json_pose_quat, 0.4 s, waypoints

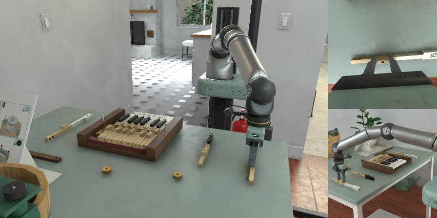R 714 236 29, 0 0 -100, -100 0 0, 38. Base. Camera 1493 244 464, -87 -34 -34, -36 93 0
{"arm": {"position": [0.714, 0.236, 0.029], "rotation": [0.000, 0.706, -0.708, 0.001], "gripper": 0.038}, "base": [0.000, 0.000, 0.000]}

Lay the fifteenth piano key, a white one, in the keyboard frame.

{"arm": {"position": [0.715, 0.235, 0.029], "gripper": 0.013}}
